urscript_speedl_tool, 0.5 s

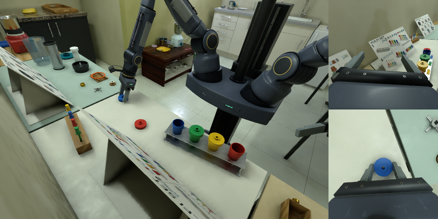R -197 511 707, -28 95 -15, -48 0 88, 54. L 359 250 205, -98 7 -20, -17 35 92, 110. Base. Camera 1329, 3 64 77, 100 -5 0

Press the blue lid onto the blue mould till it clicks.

speedl(in_tool([0.003, -0.105, -0.102, 0.11, 0.00, -0.33]), a=5) # right
rq_move(153) # right
speedl(in_tool([0.000, 0.000, 0.000, 0.00, 0.00, 0.00]), a=5) # left
rq_move(0) # left
set_base([0.000, 0.000, 0.000])
